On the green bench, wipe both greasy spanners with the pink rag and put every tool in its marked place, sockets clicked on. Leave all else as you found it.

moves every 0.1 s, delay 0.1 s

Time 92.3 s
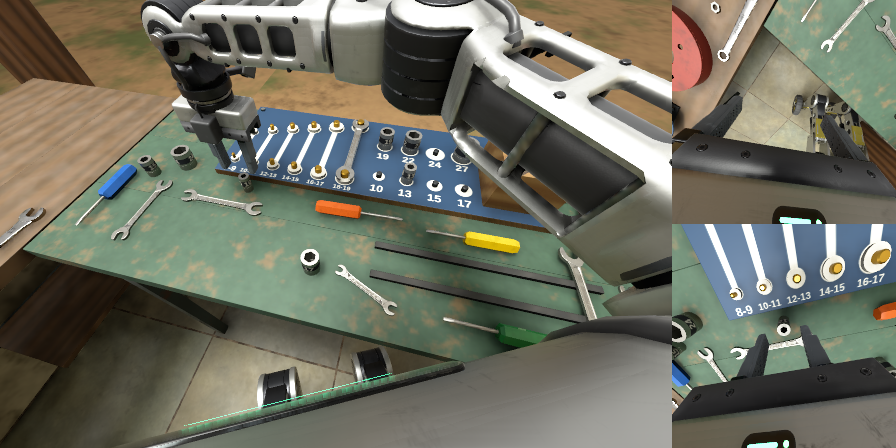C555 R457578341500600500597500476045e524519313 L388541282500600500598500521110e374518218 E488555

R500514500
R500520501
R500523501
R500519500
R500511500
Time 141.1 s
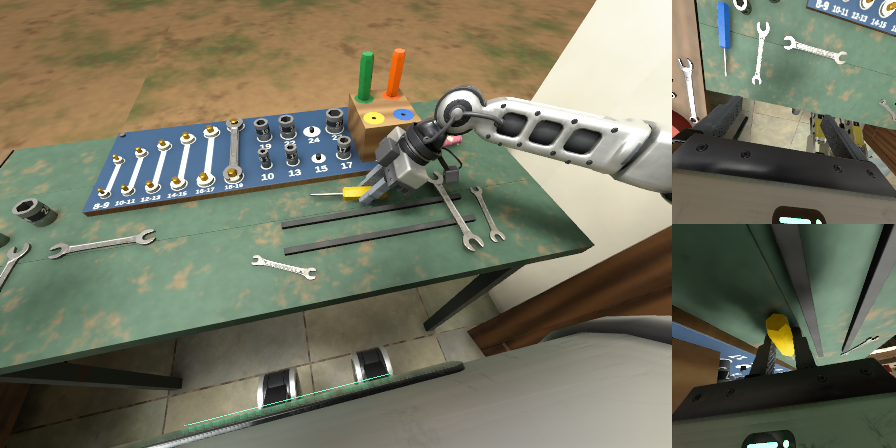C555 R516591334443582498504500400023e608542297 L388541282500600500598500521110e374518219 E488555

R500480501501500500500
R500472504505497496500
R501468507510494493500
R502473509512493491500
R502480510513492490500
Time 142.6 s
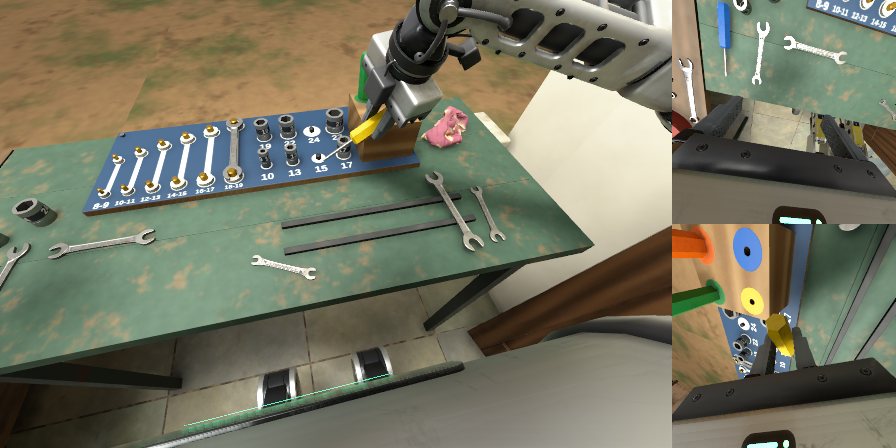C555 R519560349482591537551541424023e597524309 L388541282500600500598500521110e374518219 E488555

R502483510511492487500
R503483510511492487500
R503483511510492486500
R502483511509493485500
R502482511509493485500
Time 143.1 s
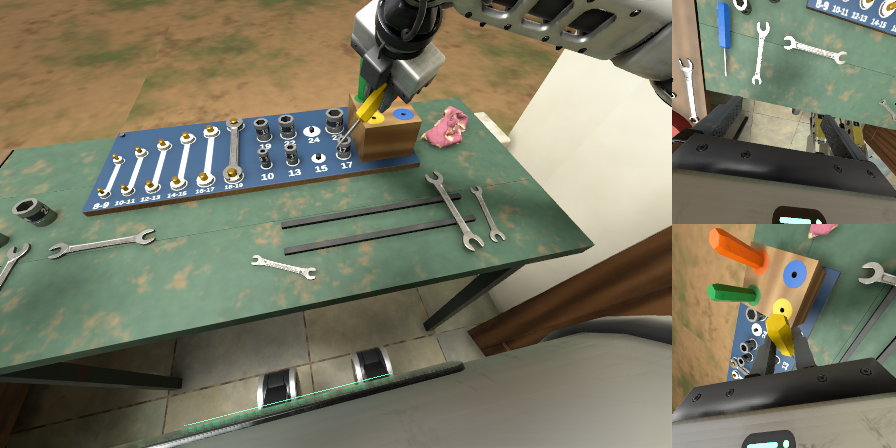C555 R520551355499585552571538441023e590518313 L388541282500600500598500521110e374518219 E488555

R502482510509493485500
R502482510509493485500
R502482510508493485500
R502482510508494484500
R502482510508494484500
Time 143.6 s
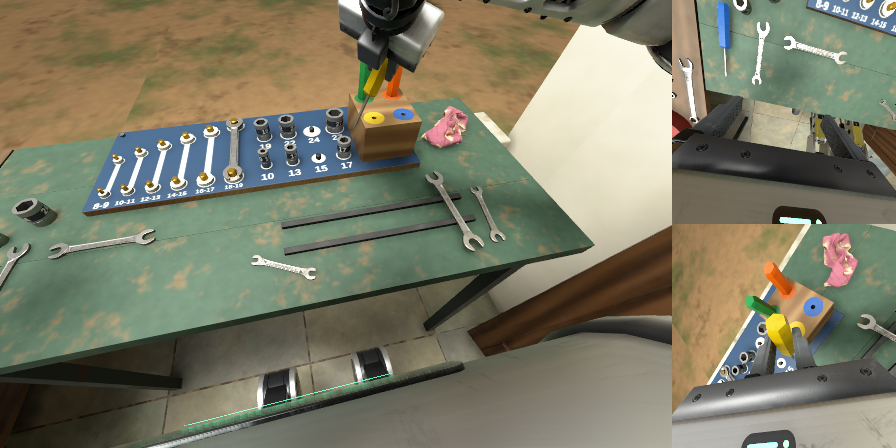C555 R521541360514574566587523456023e584511315 L388541282500600500598500521110e374518219 E488555

R502482510508494484500
R502483510507494484500
R501490509507494485500
R501498508506495487500
R500509505504497492500
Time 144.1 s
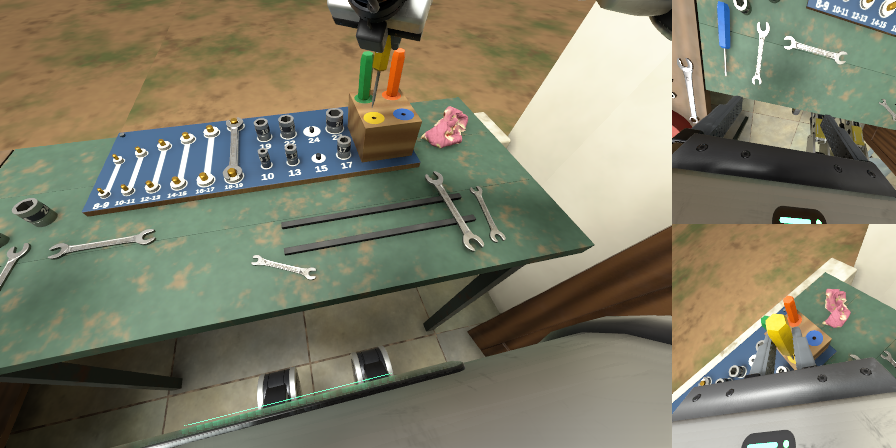C555 R522535365525559577595502468023e580506315 L388541282500600500598500521110e374518219 E488555

R500514502
R500511500
hold
R500501500
hold
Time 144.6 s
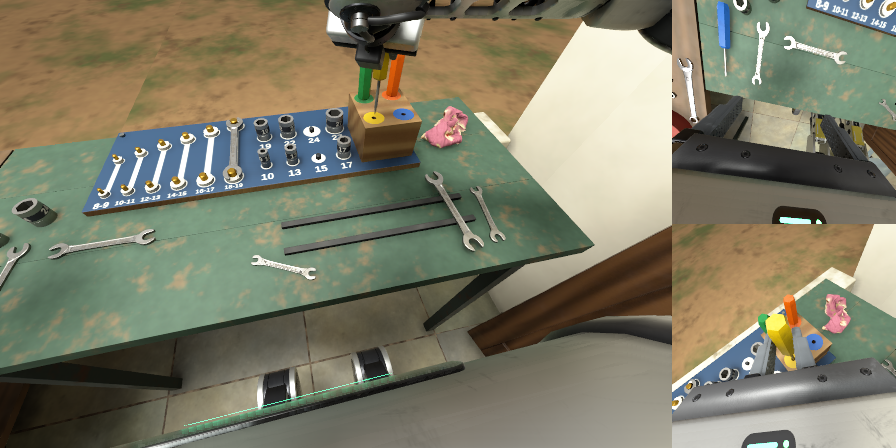C555 R522539366526557578595500469023e580508316 L388541282500600500598500521110e374518219 E488555

hold
R500502501
R500504501
R500506501
R500506500
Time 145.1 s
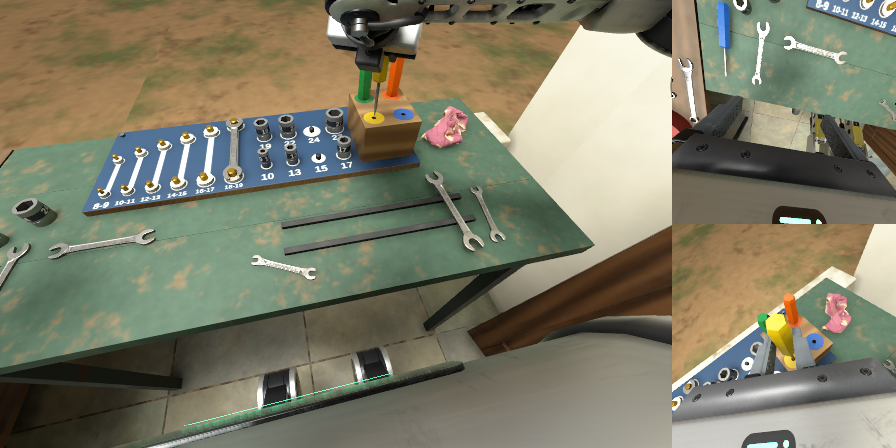C555 R522540366526557578595500469023e580508316 L388541282500600500598500521110e374518219 E488555

R500506500
R500505500
R500503500
hold
hold
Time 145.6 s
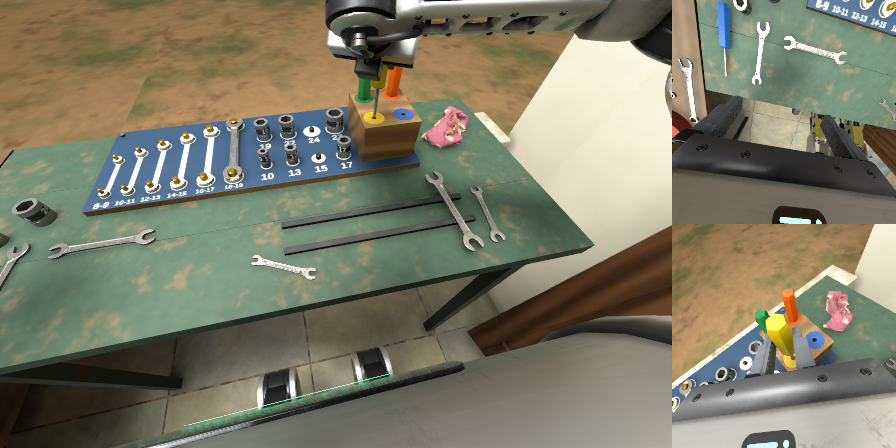C555 R522543366526557578595500469023e580509316 L388541282500600500598500521110e374518219 E488555

R500510500 L496508501500500500492
R500522500 L490519503500500500473
R499529500 L483531505
R499530500 L478541506500500500481
R500524500 L476546507
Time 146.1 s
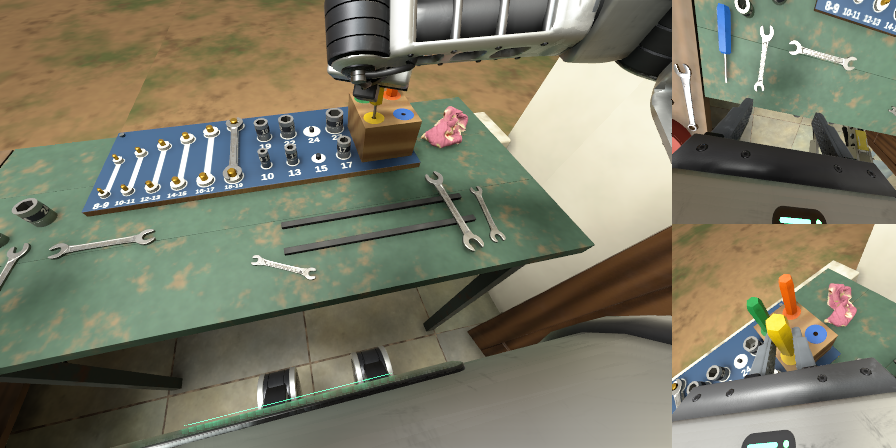C555 R522554366526557578595500469023e579514317 L382554284500600500598500521064e374520215 E488555

R500515500500500500520 L475546507500501500482
R500507499 L476545507
R500500500 L477544507501500500491
R500490500 L482535506501500501500
R500480500 L487523504
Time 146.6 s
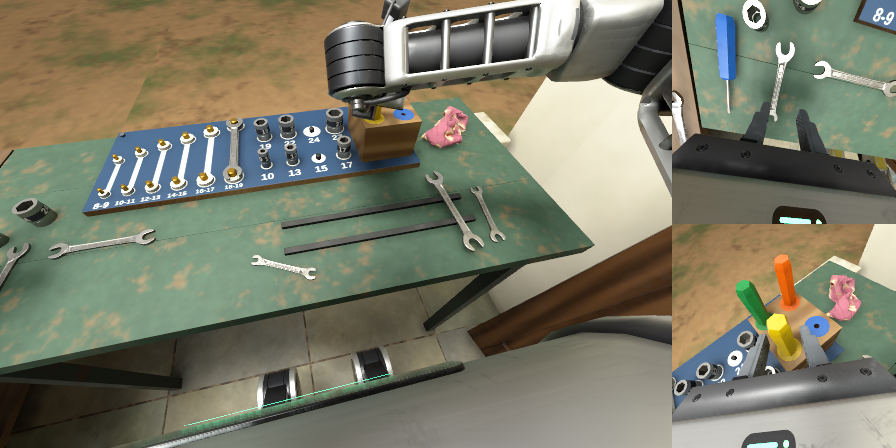C555 R522556366526557578595500469043e579516317 L370577287500600500598500520037e374522215 E488555

R501468500 L494511502
R502461499499500501500 L498504500500500500500
R510460494496500502500
R519466488492500502500
R531480481488500504500
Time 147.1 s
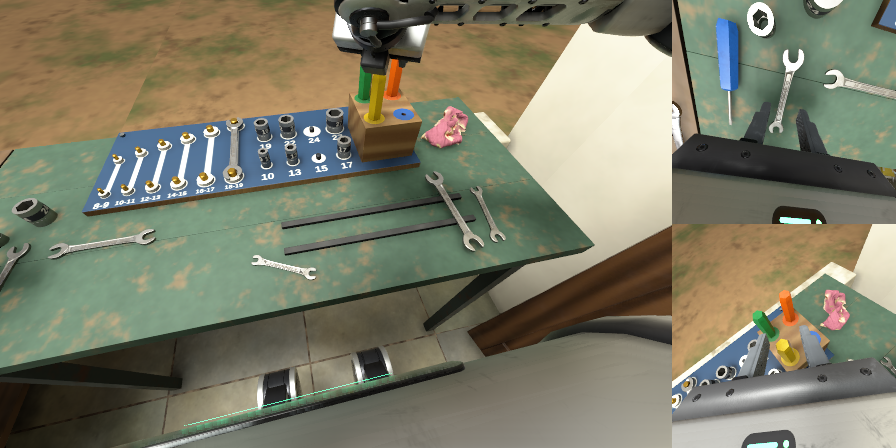C555 R526537364524562574595500469043e584507314 L368580288500600500598500520037e374523216 E488555

R540495476484500505500 L500499500
R545503474482500506500
R545506473482500506500
R544507472482500505500
R544507471482501505500
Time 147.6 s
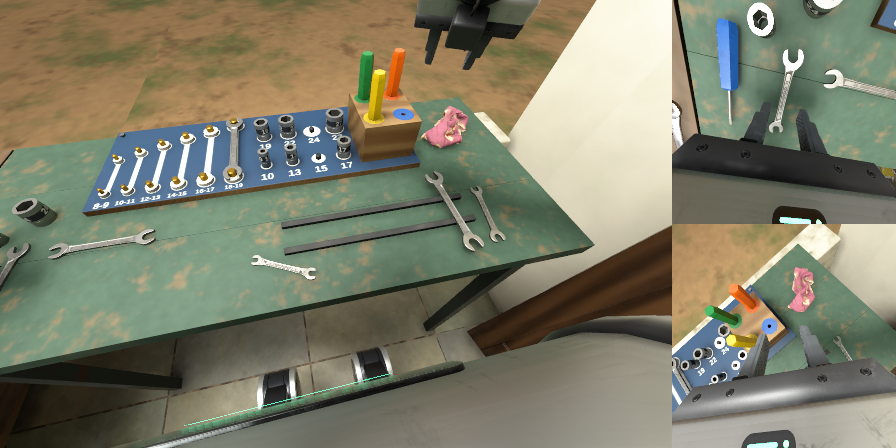C555 R549538350516584551595500469043e606509300 L368580288500600500598500520037e374523216 E488555

R544506471482501506500
R545505472482500506500
R545505472482500505500
R543505472482500505500
R542505472482500505500
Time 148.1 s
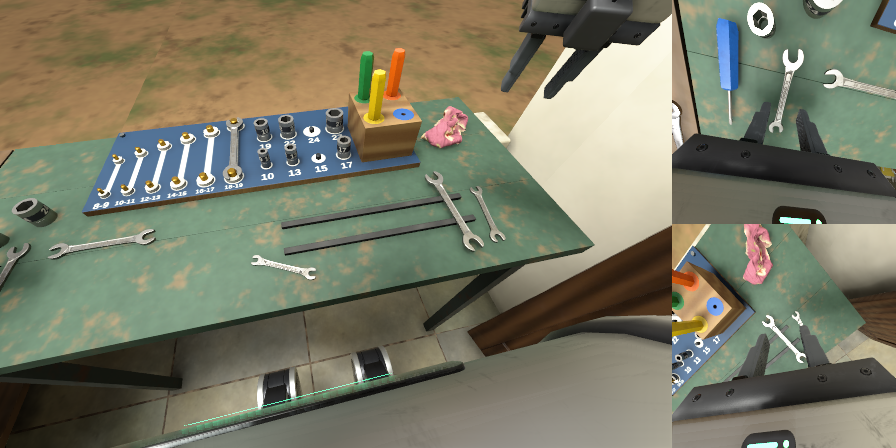C555 R573540334506598521595500469043e622515282 L368580288500600500598500520037e374523216 E488555

R540504474483500505500
R533503479487500504500
R523502485491500503500
R511501493495501501500
R503500498
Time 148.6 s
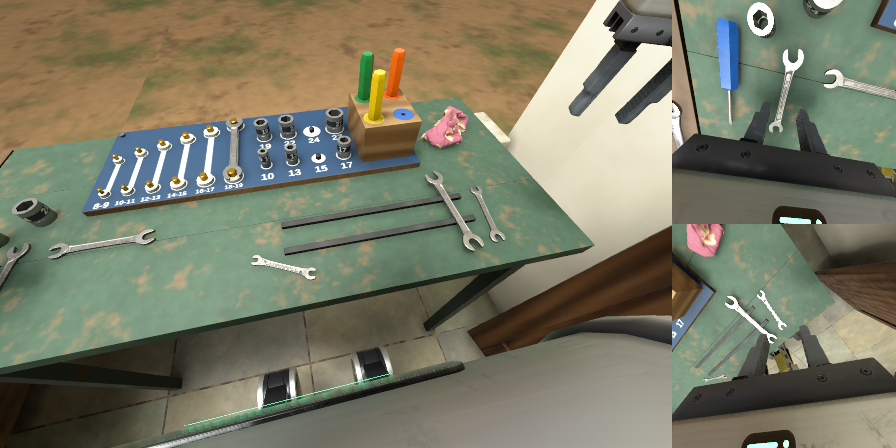C555 R588542325499600500595501469043e626518272 L368580288500600500598500520037e374523216 E488555

hold
hold
L500509500
L500519500
L499527500
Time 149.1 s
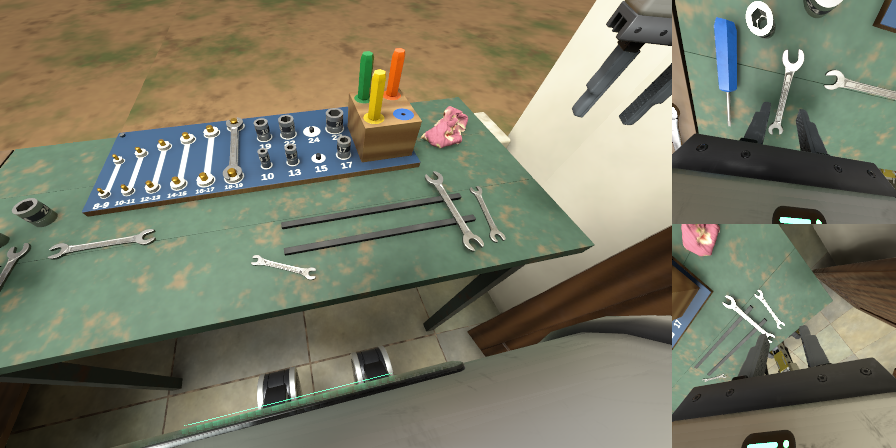C555 R588542324500600500595500468043e626518272 L368584288500600500598500520037e374523216 E488555

L499528500
L500521500
L500511500
hold
hold
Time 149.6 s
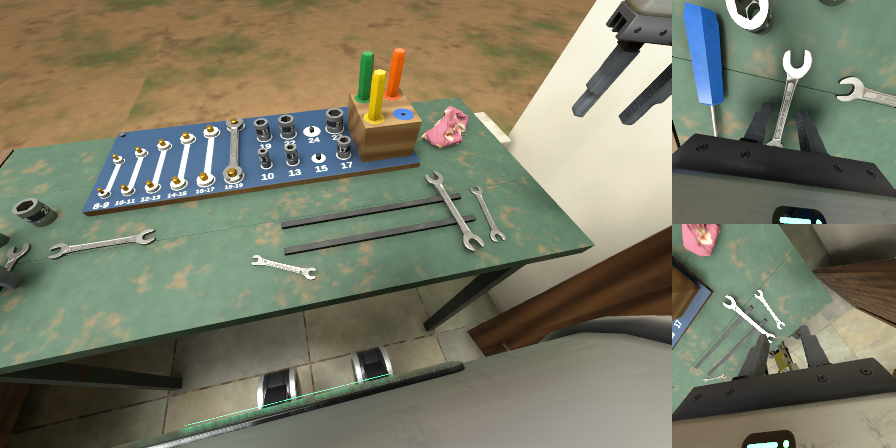C555 R588542325500600500595500468043e626518273 L368592288500600500598500520037e373524217 E488555

L500501500500500500463
hold
hold
hold
L500500500
L500492499
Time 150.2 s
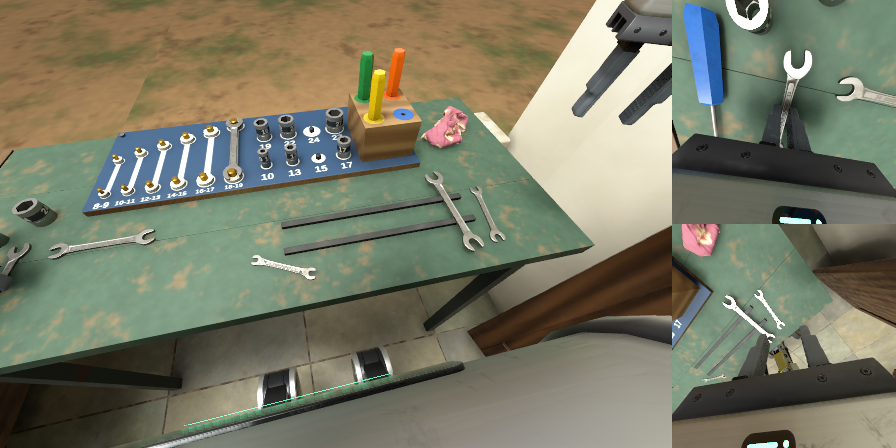C555 R588542324500600500595500468043e626518273 L368592288500600500598500520010e374524217 E488555

L501481501
L505469508
L510465517
Re499500500 L518476530e499494528
L524490540
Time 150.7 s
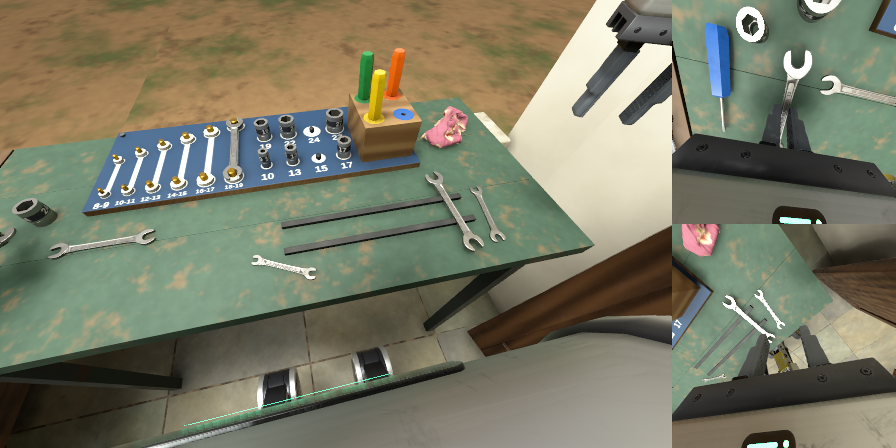C555 R588542324500600500595500468043e626518273 L371580293500600500598500520010e373522223 E488555

L527497546
L528500546
L529500547
L529500547
L528500546e517498546
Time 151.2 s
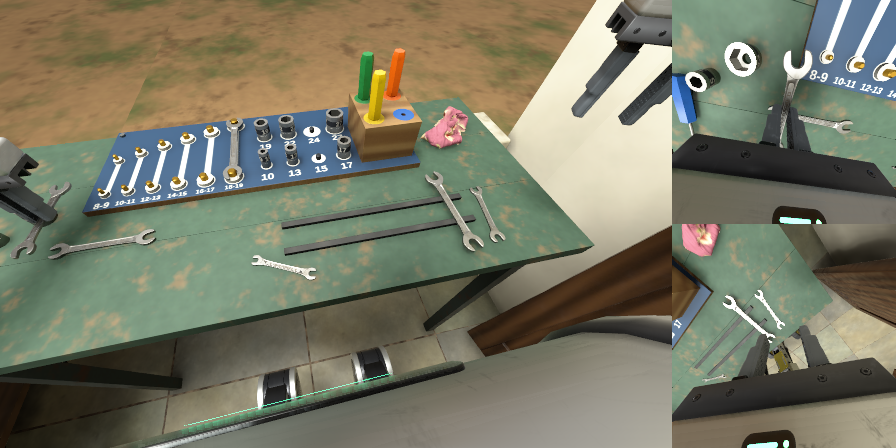C555 R588542324500600500595500468043e626518273 L386579317500600500598500520010e378521249 E488555

L528500546e521497545
L528500546e525498545
L528500547e530501545
L528500546e535500545
L526501543
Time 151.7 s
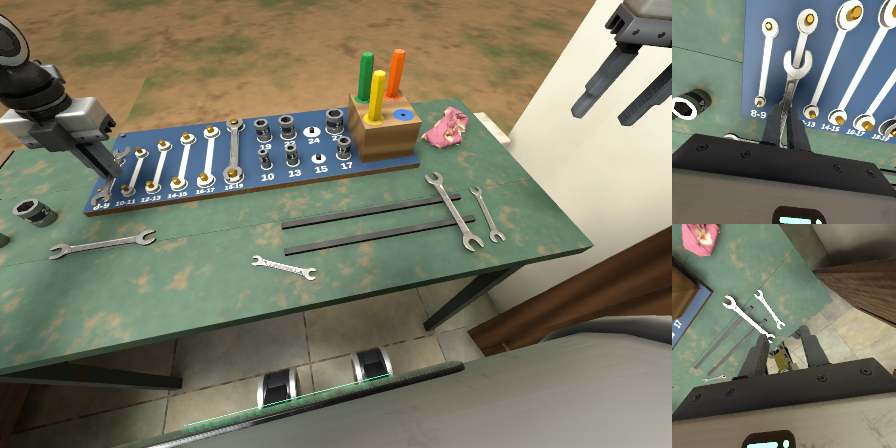C555 R588542324500600500595500468043e626519273 L401579342500600499598500520010e393521274 E488555

L518505530
L510511516
L502509506
hold
hold
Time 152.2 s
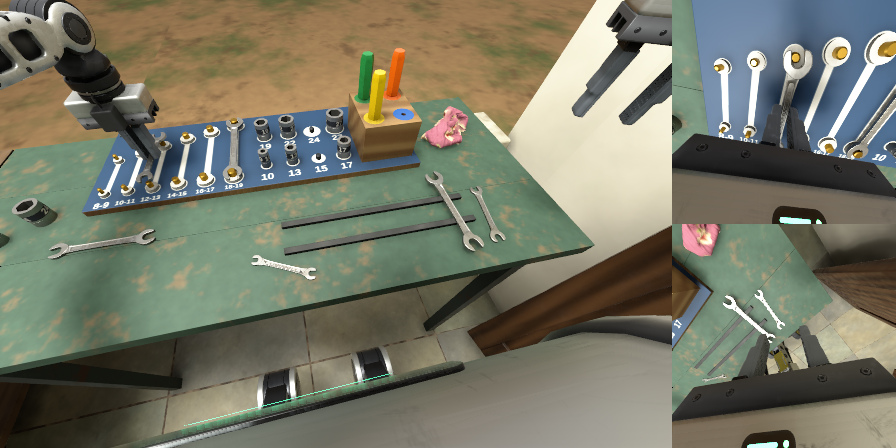C555 R588542324500600500595500468043e626518273 L408582354500600500598500520010e402523282 E488555

hold
L499503500
L499506501500499500500
L499507501
L500507500
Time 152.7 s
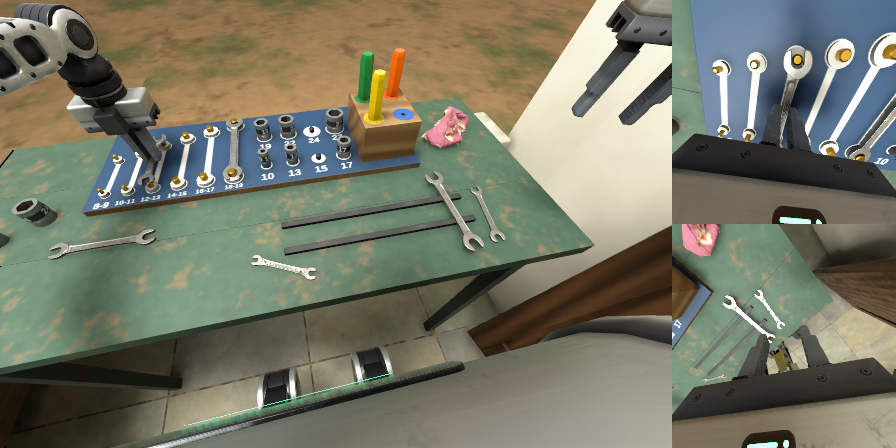C555 R588542324500600500595500468043e626518273 L407584354500600500598500521010e402524282 E488555

L500507499
L500507500
L500505500
hold
hold
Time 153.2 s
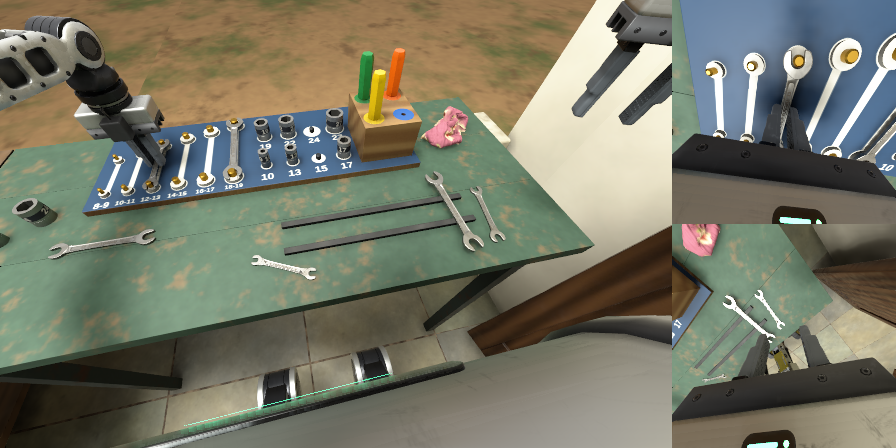C555 R588542324500600500595500468043e626518273 L407587354500600500598500521010e402525282 E488555

L500501500500500500518
hold
hold
hold
L500493500
L500483500
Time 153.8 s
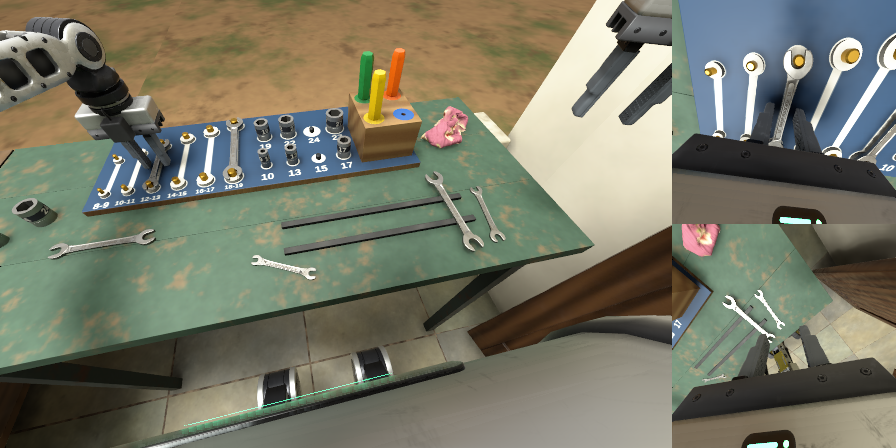C555 R588542324500600500595500468043e626518273 L407587354500600500598500521028e402525282 E488555

L495474496499500500500
L486469487498500499500
L475474476496500499505
L465489466494500499500e477491479
L460501462492500498505
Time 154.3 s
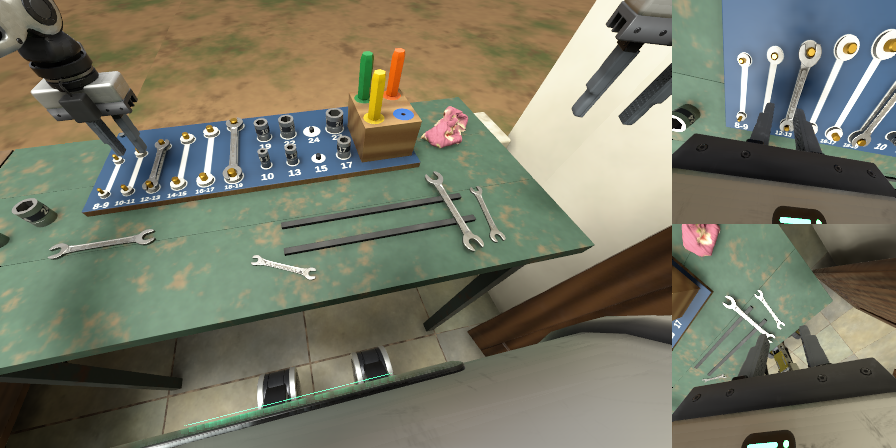C555 R588542324500600500595500468043e626518273 L400574346501600496598500521033e394519275 E488555

L458505460492499498500
L458505459493499498504
L458505459493500499500
L458504460492500499503
L458504461492499499500
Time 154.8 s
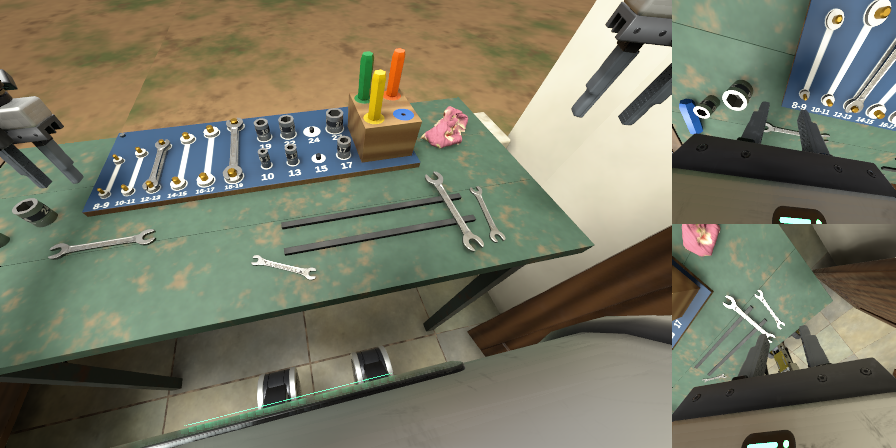C555 R588542324500600500595500468043e626518273 L377576325504598483598500521044e384521262 E488555

L458504460493499498504
L458505459493500498500e492499484
L458505460492500499504
L458504461492500499500
L463503465494500499500
